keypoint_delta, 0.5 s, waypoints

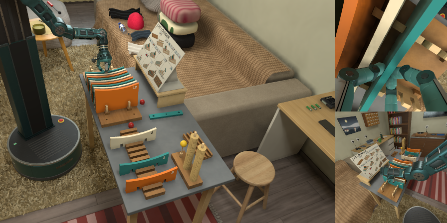R -290 1142 1636, 1 100 -4, -40 4 92, 5, tips 0 -19 153, 6 3 149, -6 3 151. Base. Camera 2014, 8 66 75, 99 -11 0

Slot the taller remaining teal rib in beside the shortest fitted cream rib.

R500500500497500504501500495t500502499i498499498m503498498 B500500500
